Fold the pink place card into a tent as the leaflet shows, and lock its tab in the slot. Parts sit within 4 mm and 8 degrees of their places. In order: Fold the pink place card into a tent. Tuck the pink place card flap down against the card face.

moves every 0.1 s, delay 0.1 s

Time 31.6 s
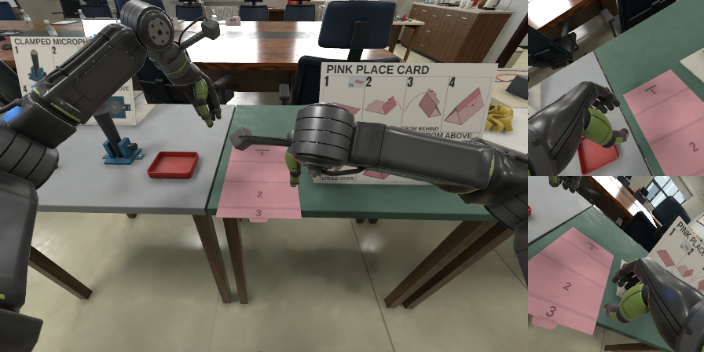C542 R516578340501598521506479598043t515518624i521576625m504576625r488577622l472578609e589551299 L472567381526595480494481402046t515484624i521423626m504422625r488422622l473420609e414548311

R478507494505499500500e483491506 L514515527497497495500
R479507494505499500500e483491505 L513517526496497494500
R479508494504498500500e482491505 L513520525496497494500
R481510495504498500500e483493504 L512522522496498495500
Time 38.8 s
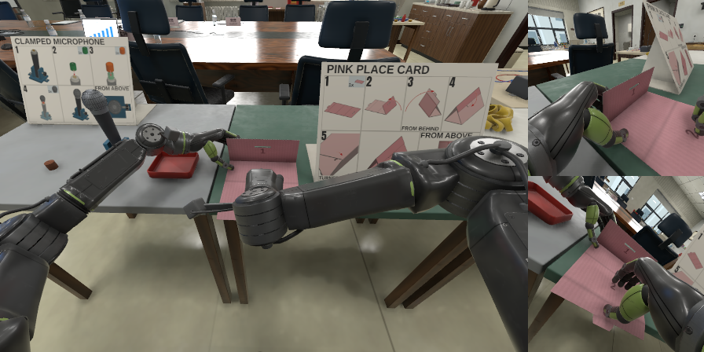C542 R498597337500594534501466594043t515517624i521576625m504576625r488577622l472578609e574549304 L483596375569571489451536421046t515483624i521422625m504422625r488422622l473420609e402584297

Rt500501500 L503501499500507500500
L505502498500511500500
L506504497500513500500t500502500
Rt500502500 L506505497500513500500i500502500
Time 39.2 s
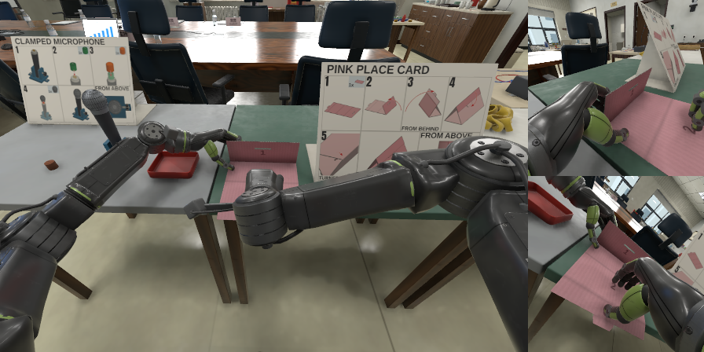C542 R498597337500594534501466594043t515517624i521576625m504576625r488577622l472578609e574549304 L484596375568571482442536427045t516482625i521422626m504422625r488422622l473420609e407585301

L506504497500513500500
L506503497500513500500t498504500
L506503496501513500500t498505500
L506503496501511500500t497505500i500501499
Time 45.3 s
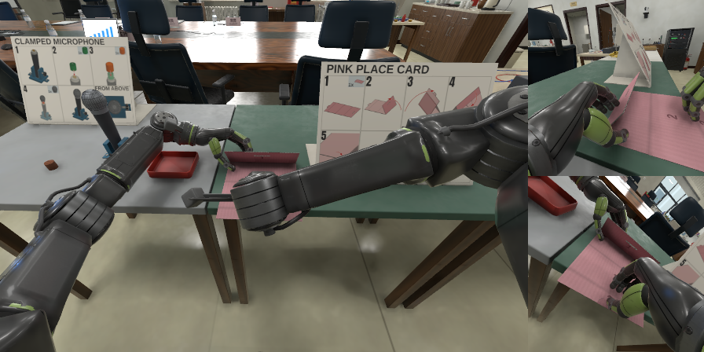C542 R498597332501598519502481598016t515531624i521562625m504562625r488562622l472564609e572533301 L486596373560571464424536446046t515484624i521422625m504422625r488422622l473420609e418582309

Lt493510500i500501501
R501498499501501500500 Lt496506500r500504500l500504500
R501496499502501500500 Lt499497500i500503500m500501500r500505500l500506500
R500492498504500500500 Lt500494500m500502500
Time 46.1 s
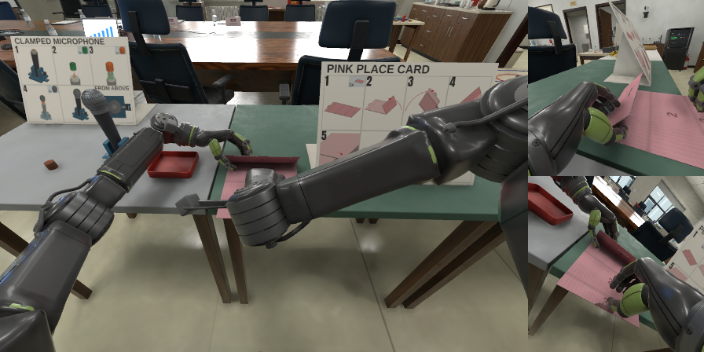C542 R498592330501595533503467594015t515532624i521562625m504562625r488562622l472564609e570529300 L486597373560571463424536446037t517477624i521424626m504425625r488429622l473427609e418582308

R500499482514500499500 Lt498502501
R500500484511500499500 L501503499
R501500492506500500500 L501504499
R501499498 Lt497504500
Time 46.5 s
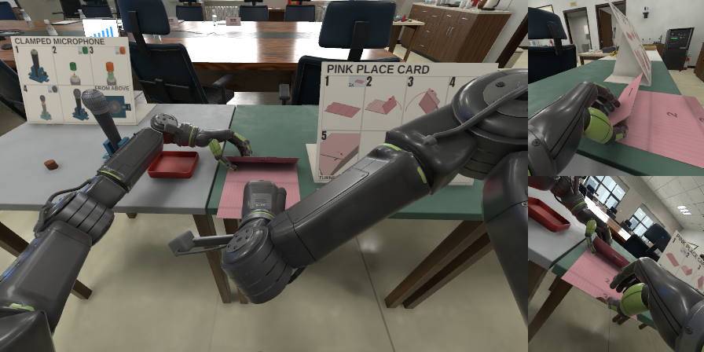C542 R498592325501588547502453588015t515532624i521562625m504562625r488562622l472564609e564529301 L486597373560571464424536446036t518476624i521425626m504426625r488431622l473428609e418582308

Lt497504500
hold
L502504499i500501500
hold
L503504500
L503503500
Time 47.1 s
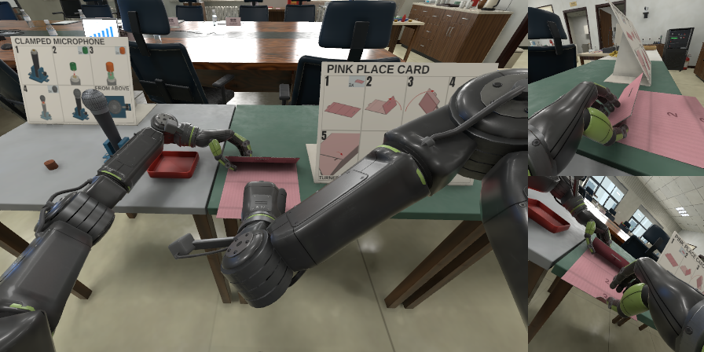C542 R498592325501588547502453588015t515532624i521562625m504562625r488562622l472564609e564529301 L486597373560571463424536446037t518477624i521425626m504426625r488431622l473428609e419582309

L503503500
L503503500
L503504500
hold
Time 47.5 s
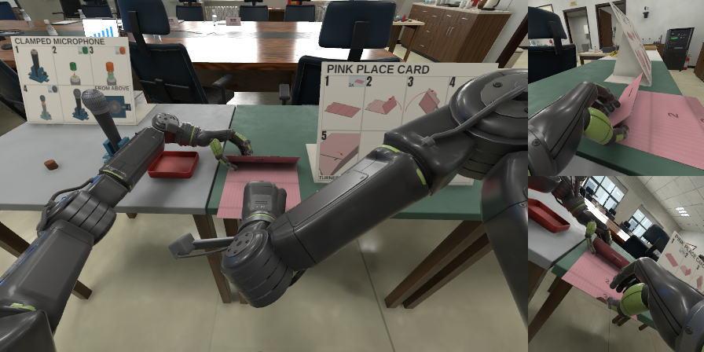C542 R498592325501588547502453588015t515532624i521562625m504562625r488562622l472564609e564529301 L487597374560571463424536446037t519478624i521425626m504426625r488431622l473428609e419582309

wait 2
Lt496503501m500499500r500499500
Lt496505501i500498500m500497500r500495500l500496501
Lt496507501i500496500m500495500r500491500l500493500
Lm500495500r500491500l500492500
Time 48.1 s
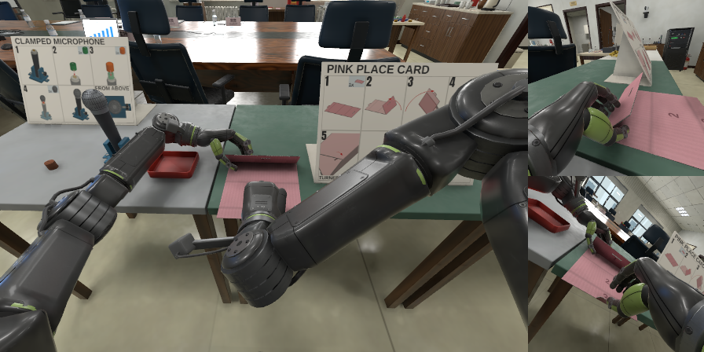C542 R498592325501588547502453588015t515532624i521562625m504562625r488562622l472564609e564529301 L487597374560571463424536446039t519479624i521424626m504425625r488428622l473426609e419582309

Lt495508500i499497500l500493500
Lt494510500i499498500l500496500
Lt493511500
Lt492511500i500499500
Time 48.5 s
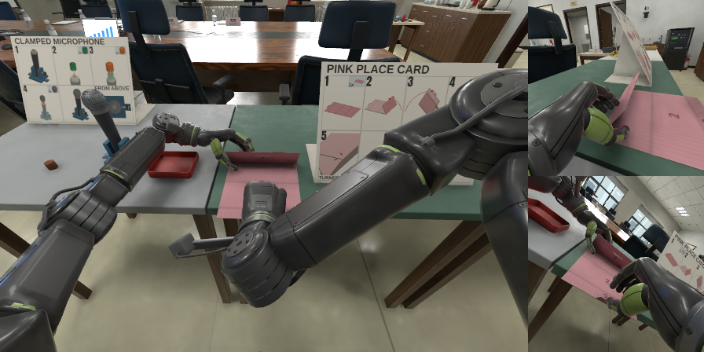C542 R498592325501588547502453588015t515532624i521562625m504562625r488562622l472564609e564529301 L487597374560571463424536446045t519480624i520420625m504420625r488421622l473418609e419582309

Lt491512500
Lt491513500
Lt490513500i501500500
Lt490514500i501501500
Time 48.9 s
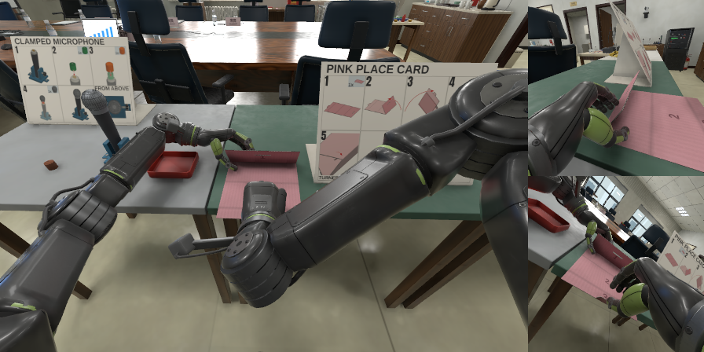C542 R498592325501588547502453588015t515532624i521562625m504562625r488562622l472564609e563529301 L487597374560571463424536446047t518482624i521420625m504420625r488421622l473418609e419582309

Lt489515500
Lt489516500
Lt488516500
Lt488517500i500501500
Lt488517500
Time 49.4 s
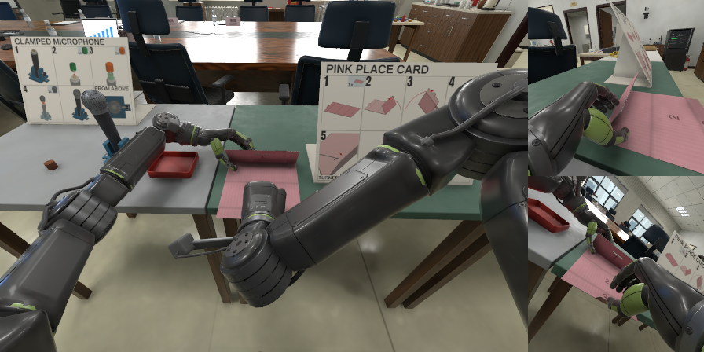C542 R498592325501588547502453588015t515532624i521562625m504562625r488562622l472564609e563529301 L487597374560571463424536446047t517482624i521420625m504420625r488421622l473418609e419582309

Lt487518499i500502500
L500506498
Lt487519498
R500503501495500500500 Lt487519498
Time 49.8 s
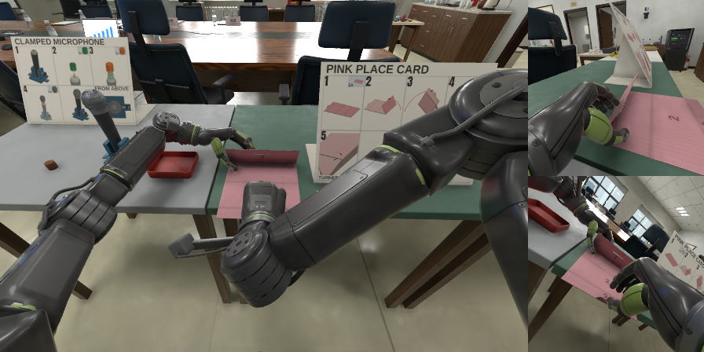C542 R498592325501589546502454589015t515532624i521562625m504562625r488562622l472564609e563529301 L487596374560571463424536446048t516483625i521421625m504420625r488421622l473418609e419582309

R500509503488500500500
R501510504485500500500 L498506499t487519498
R501506505486500501500 L498506499t487520497
R501503507490500501500
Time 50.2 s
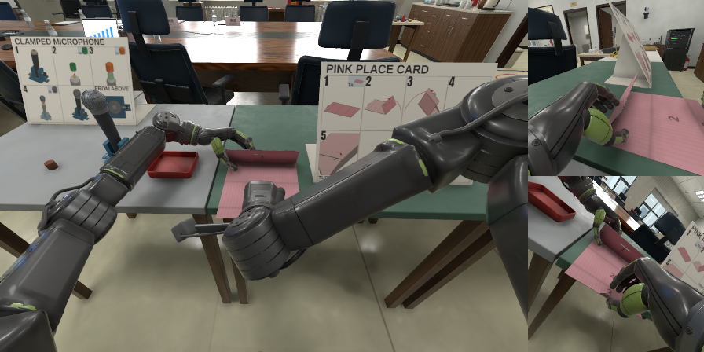C542 R498596327501596527503473596015t515532624i521562625m504562625r488562622l472564609e568531301 L487596374560571463424536446049t515485625i521421625m504420625r488421622l473418609e419582309

R500501510493500501500 L498506499
R500499510 L498506499t497503500i500503500m500501500r500505500l500506500
R501499508499500500500 Lt500498500i500504500m500502500
R501500505 L498505499t500497500
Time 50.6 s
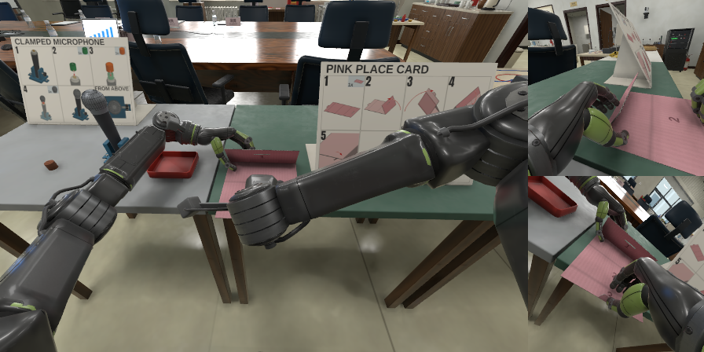C542 R498597330501597522503478597016t515531624i521562625m504562625r488562622l472564609e571532301 L487596374560571463424536446047t516484624i521422626m504421625r488424622l472423609e419582309

R501502503501500500500 Lt499498500i500504500m500502500r500503500l500502500
R501503501502500500500 L501503499t498497500i500506500m500504500r500504500l500504500
R501502500t501503500 L501503499t498496499i500506499r500505500l500504500
R501501500501500500500 L501503499t498496500i500507499m500504500r500504500l500504500
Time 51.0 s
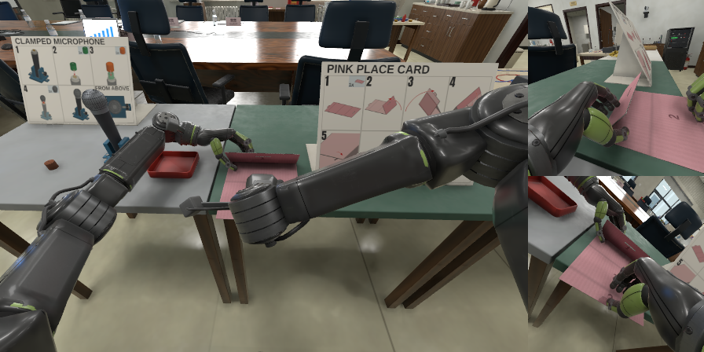C542 R498598331501597524503476597017t515530625i521562625m504562625r488562622l472564609e571532301 L487597374560571463424536446039t518479624i521425626m504425625r488429622l472427609e419582309

Rt501504500 L501503499t498496500i500506499m500504500r500504500l500504500
L501503500i500506500r500503500
Rt500505499 Lt498499500m500503500r500503500l500503500
L501504499t497501500i500504500m500501500
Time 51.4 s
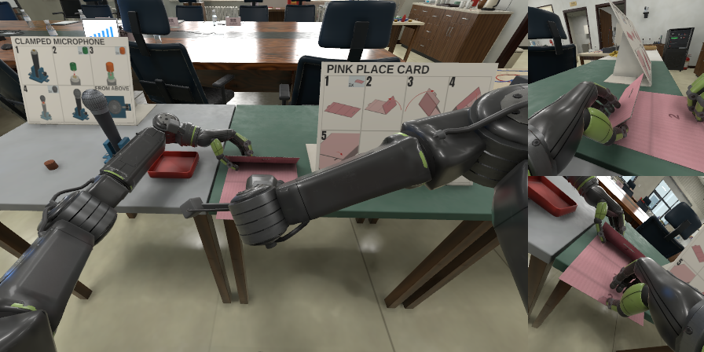C542 R498598331501597524502476597017t515530625i521562625m504562625r488562622l472564609e570533301 L487597374560571464424536446033t518476624i521427626m504429625r488433622l472431609e419582309

Lt497502500
Lt497503500
Rt501504498
R501499500 L501505499t497504501i500503500
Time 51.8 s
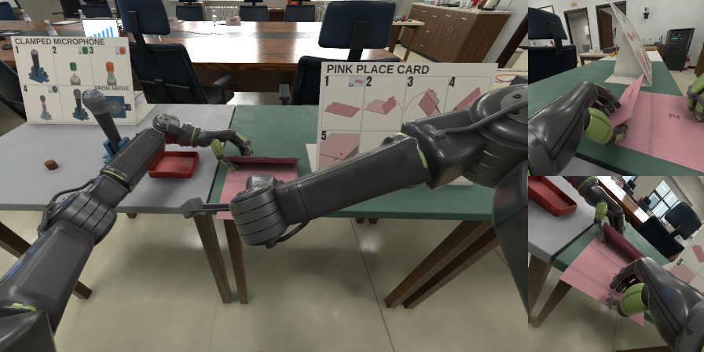C542 R498598331501597524502476597015t515532625i521562625m504562625r488562622l472564609e570533301 L487597374561571464424537446033t518477623i521428626m504429625r488434622l472432609e419583309

R501497500501500500500t500504499
R501491499502500500500 Li499502499
R500485497504500500500t500501500
R500487494506500500500
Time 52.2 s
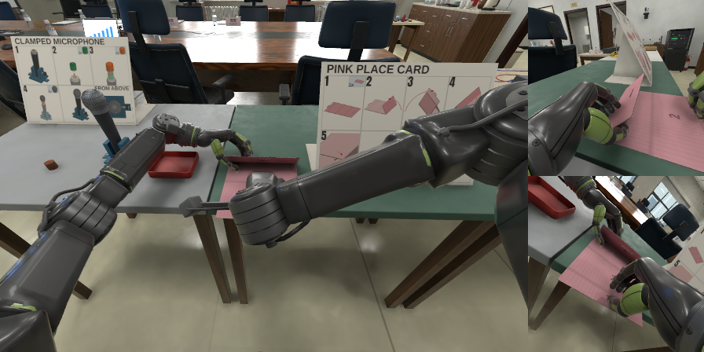C542 R499595331501596527503473596012t515535624i521562625m504562625r488562622l472564609e570531300 L487597374561571464424537446033t519477624i521428625m504429625r488434622l472432609e419583309

R500493491508500500500t500497500 Li500502500
R500497487511500499500t500497501
R500499482514500499500
R500499484512500499500
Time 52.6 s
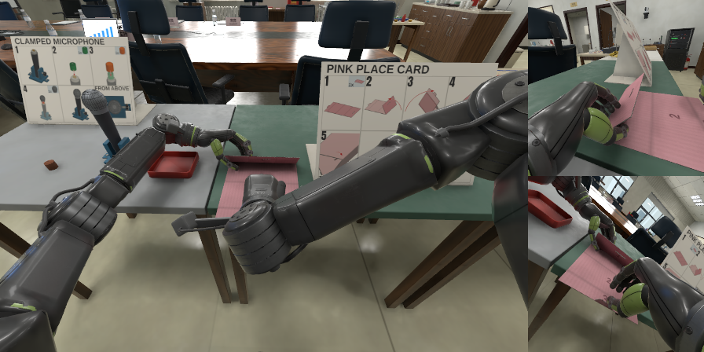C542 R498593326501591542502458591015t515532624i521562625m504562625r488562622l472564609e565529301 L487597374560571464424537446033t519476624i521427626m504429625r488434622l472432609e419583309

R500499492506500500500
hold
L501505499
Rt500498500i500501500m500501500r500502500l501501500
R501506499504500499500t500495500i500504500m500504500r500505500l501504500 L501505499500498501500
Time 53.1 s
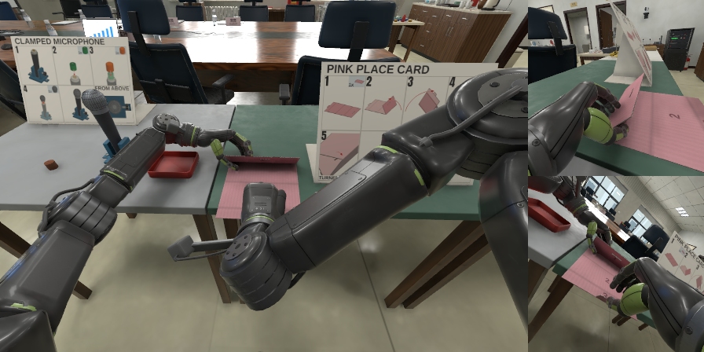C542 R498593324501588547502453588015t515532624i521562625m504562625r488562622l472564609e563529301 L487598374560571464424537446033t519476624i521427626m504429625r488434622l472432609e419583309

R501517497510500499500l500504500e483523507 L500505499500496501500
R500520498513500500500t500497500e485533510 L500505499500494500500
R500517503513500500500e489533508 L500505499500494500500
R501510508511500499500e495527505 L500505499501494501500m500499500
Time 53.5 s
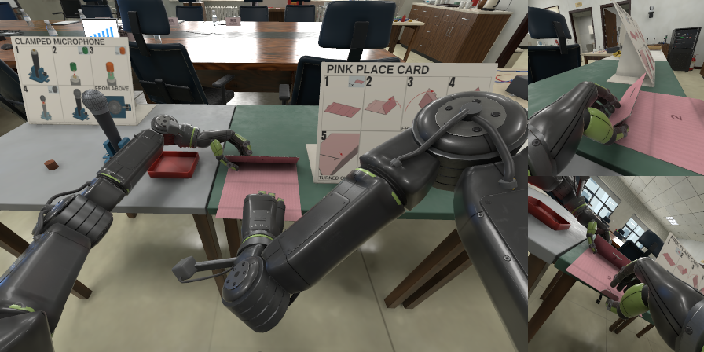C542 R498599325502580559502441580023t515528624i521566625m504566625r488567622l472568609e557540304 L487598374563571467428537441033t520476624i521428626m504429625r488434622l472432609e416584306

R501503511509500499500e500521503 L500505499501494501500
R502498510508500500500e500511501 L501504498500495501500
R502495506508500500500
R501488503507500500500
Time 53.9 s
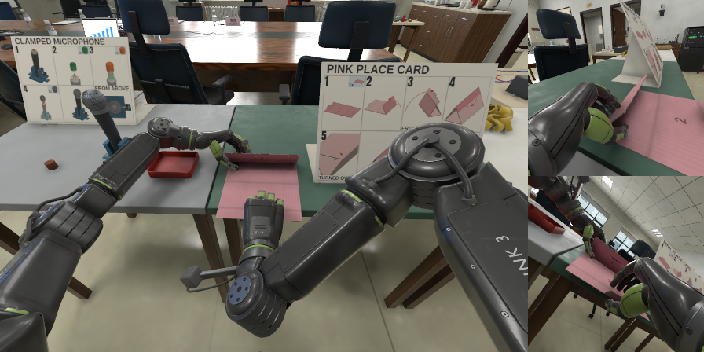C542 R499599330503570571502429570023t515527624i521566625m504566625r488567622l472568609e557545305 L486597374564571472432536436033t520476624i521428626m504428625r488434622l472432609e413585304

R500480502506500500500
R500474503506500500500
R501470506507500500500
R502467510508500500500t500501500
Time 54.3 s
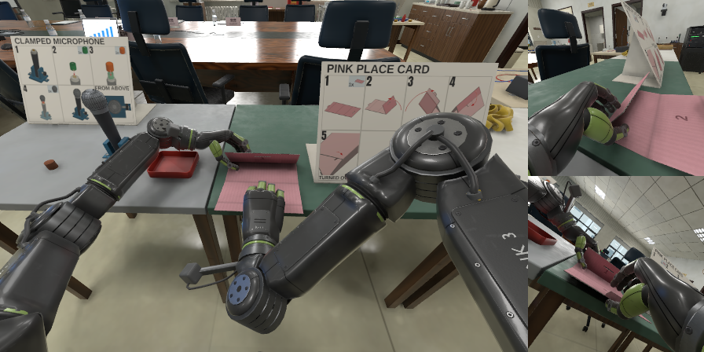C542 R498590331502564577502423564024t515527625i521566625m504566625r488567622l472568609e557539304 L486597374564571472432536436033t520476624i521428626m504428625r488434622l472432609e413585304

R502466515508500500500
R502468521509500500500e501472492
R502471526509500500500t500503499e497470490
R502476530509500500500e493473489
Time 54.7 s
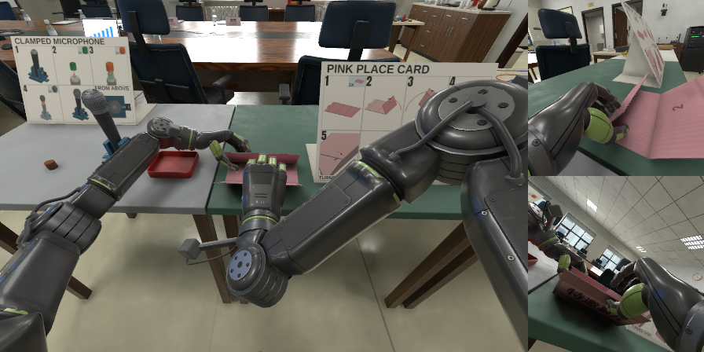C542 R499577339502554584502416554025t515526625i521566625m504566625r488567622l472568609e558527300 L486598374564571472432536436033t520476624i521428626m504428625r488434622l472432609e413585304

R502482532509500499500e488478490
R502488532509500499500e482483491
R503495529509500500500t500502500e478490493 L501505499
R502501526508500500500e476497496
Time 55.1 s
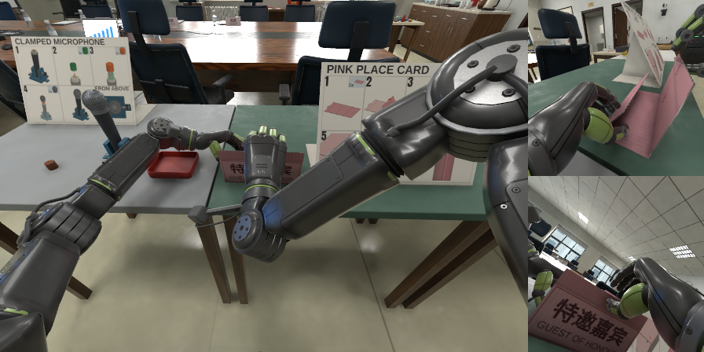C542 R499570354503542591501409542023t515528624i521566625m504566625r488567622l472569609e551519296 L486598374565571472432536436033t520476624i521428626m504428625r488434622l472432609e413585304

R502503524508500500500e477502498
R502502517506500500500e483504499
hold
R501499500t500499500
